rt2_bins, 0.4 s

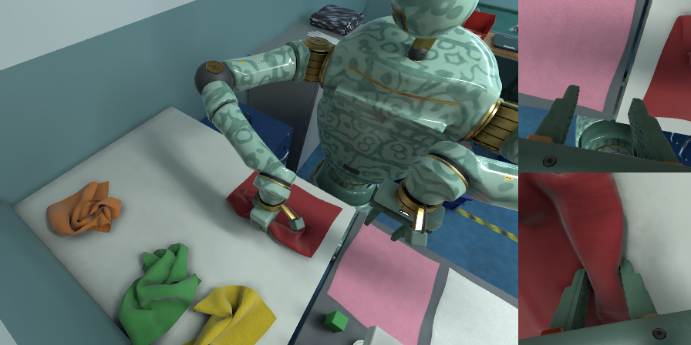R 510 -120 796, 0 0 -100, 100 -1 0, 31. L 423 122 923, 0 0 -100, -2 -100 0, 51. Base. Camera 773 7 1405, -51 -32 -79, -57 82 4

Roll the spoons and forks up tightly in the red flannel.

0 128 128 128 128 128 128 192 128 128 128 128 128 128 137 128 128 128
